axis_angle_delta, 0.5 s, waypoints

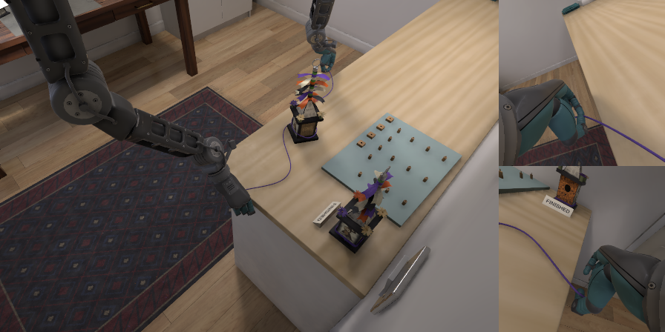R 231 -42 770, 2 13 -99, 99 -11 1, 19, tips 17 23 106, 17 71 108, 7 44 74, -10 40 66. L 10 668 800, 21 -11 -97, 13 -98 14, 0, tips 17 -39 105, 20 -48 107, 7 -45 63, -10 -43 56. Base. Camera 603 -383 1612, -44 44 -79, 70 72 1

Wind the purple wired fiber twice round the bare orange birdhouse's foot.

right position: -2.7 -0.4 -0.1; rotation: -0.11 0.05 -0.99 8.1; gripper: 1.9; thumb: 0.0 0.0 0.0; index: 0.0 0.0 0.0; middle: 0.0 0.0 0.0; ring: 0.0 0.0 0.0
left position: 0.0 0.0 0.0; thumb: 0.1 -0.8 -0.4; index: 0.1 0.7 -0.4; ring: 0.0 0.0 0.0
base: 0.0 0.0 0.0
